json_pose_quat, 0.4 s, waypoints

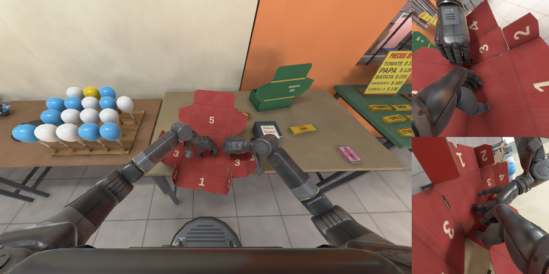R 467 -119 51, 56 0 -83, 0 100 0, 0, tips 13 38 124, 21 53 125, 4 50 125, -12 49 121, -28 49 110. L 448 -7 18, 0 0 -100, -17 98 0, 46, tips 15 -17 125, 21 -78 125, 4 -78 125, -12 -78 122, -28 -80 110. Base. Head 0 50. Camera 76 0 633, 63 0 -78, 0 -100 0
{"right": {"position": [0.467, -0.119, 0.051], "rotation": [0.291, 0.002, 0.957, 0.001], "gripper": 0.000, "thumb": [0.013, 0.038, 0.124], "index": [0.021, 0.053, 0.125], "middle": [0.004, 0.050, 0.125], "ring": [-0.012, 0.049, 0.121], "little": [-0.028, 0.049, 0.110]}, "left": {"position": [0.448, -0.007, 0.018], "rotation": [0.002, 0.088, -0.996, -0.002], "gripper": 0.046, "thumb": [0.015, -0.017, 0.125], "index": [0.021, -0.078, 0.125], "middle": [0.004, -0.078, 0.125], "ring": [-0.012, -0.078, 0.122], "little": [-0.028, -0.080, 0.110]}, "base": [0.000, 0.000, 0.000], "head": [-0.001, 0.873]}

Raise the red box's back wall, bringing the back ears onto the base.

{"right": {"position": [0.466, -0.119, 0.043], "rotation": [0.283, 0.000, 0.959, 0.000], "thumb": [0.022, 0.068, 0.109], "index": [0.020, 0.036, 0.116], "middle": [0.005, 0.042, 0.120], "ring": [-0.012, 0.046, 0.120], "little": [-0.028, 0.048, 0.109]}, "left": {"position": [0.443, -0.004, 0.097], "rotation": [-0.006, 0.085, -0.996, 0.001], "gripper": 0.042, "thumb": [0.015, -0.020, 0.124], "index": [0.021, -0.076, 0.125], "middle": [0.004, -0.076, 0.125], "ring": [-0.012, -0.076, 0.122], "little": [-0.028, -0.078, 0.110]}, "head": [0.001, 0.870]}
